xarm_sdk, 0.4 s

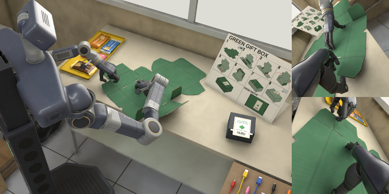R 527 -6 -4, 1 2 -100, 12 99 2, 96, tips 15 -37 105, 21 130 107, 5 132 107, -13 131 104, -30 124 84. L 431 179 23, 8 -8 -99, -62 78 -11, 23, tips 17 -19 107, 17 -71 107, 6 -43 74, -9 -40 66, -22 -39 60. Base. Camera -227 -1014 1263, 43 56 -71, 81 -59 2
right.set_servo_cartesian([526.5, -6.0, -3.6, 178.9, 0.6, 173.4])
right.set_gripper_position(850)
right.move_thumb(14.5, -37.1, 105.2)
right.move_index(20.7, 129.6, 107.3)
right.move_middle(4.6, 132.4, 107.2)
right.move_ring(-12.6, 131.1, 104.1)
right.move_little(-30.4, 124.3, 84.3)
left.set_servo_cartesian([430.7, 178.9, 23.0, -173.4, 0.5, -141.7])
left.set_gripper_position(201)
left.move_thumb(16.5, -19.2, 107.1)
left.move_index(16.9, -70.5, 107.1)
left.move_middle(6.1, -43.4, 74.4)
left.move_ring(-9.5, -39.7, 66.5)
left.move_little(-21.6, -39.5, 59.7)
base.move(0.0, 0.0, 0.0)

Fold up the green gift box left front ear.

right.set_servo_cartesian([524.5, -6.7, -15.5, 180.1, -0.2, 173.3])
right.move_thumb(16.4, -34.0, 109.2)
right.move_index(21.1, 129.6, 107.2)
right.move_middle(2.6, 124.4, 113.0)
right.move_ring(-12.4, 131.0, 104.4)
right.move_little(-30.5, 125.3, 83.6)
left.set_servo_cartesian([431.9, 149.0, 55.6, -173.0, -0.1, -141.6])
left.set_gripper_position(30)
left.move_thumb(20.5, -28.0, 104.4)
left.move_index(17.4, -70.1, 107.1)
left.move_middle(6.1, -43.4, 74.8)
left.move_ring(-9.5, -39.7, 66.6)
left.move_little(-21.3, -39.5, 59.0)
base.move(0.0, -0.1, 0.0)
